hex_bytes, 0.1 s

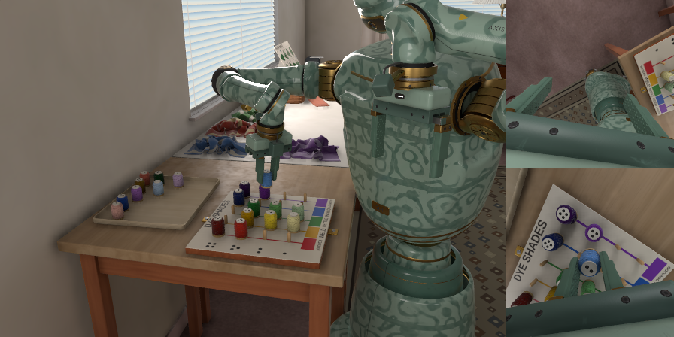R 23 429 1103, -8 99 14, 87 0 49, 30. L 240 248 696, 0 100 0, -51 0 86, 110. Base. Camera 524, -1 35 94, 100 3 0

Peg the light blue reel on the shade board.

76C830821800800800C7B800800800800800800000800800800
